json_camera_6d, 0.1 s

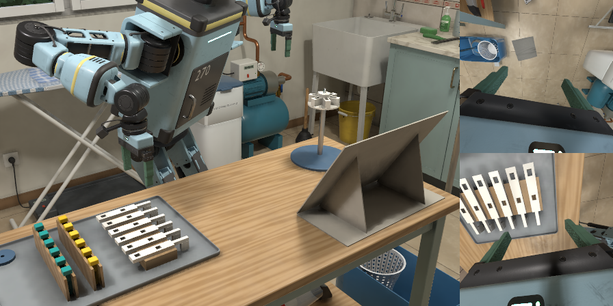R -247 54 1377, 0 92 40, -61 -32 73, 110. L 216 -438 2194, 0 91 42, -41 -38 83, 110. Base. Camera 770, 0 -91 -42
{"right": {"position": [-0.247, 0.054, 1.377], "rotation": [-0.793, 0.244, -0.558, -0.609, -0.320, 0.726], "gripper": 0.110}, "left": {"position": [0.216, -0.438, 2.194], "rotation": [-0.911, 0.178, -0.372, -0.412, -0.384, 0.826], "gripper": 0.110}, "base": [0.000, 0.000, 0.000]}

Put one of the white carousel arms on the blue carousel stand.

{"right": {"position": [-0.248, 0.055, 1.380], "rotation": [-0.824, 0.233, -0.516, -0.566, -0.338, 0.752], "gripper": 0.110}, "left": {"position": [0.216, -0.438, 2.194], "rotation": [-0.911, 0.179, -0.372, -0.412, -0.383, 0.826], "gripper": 0.110}, "base": [0.000, 0.000, 0.000]}
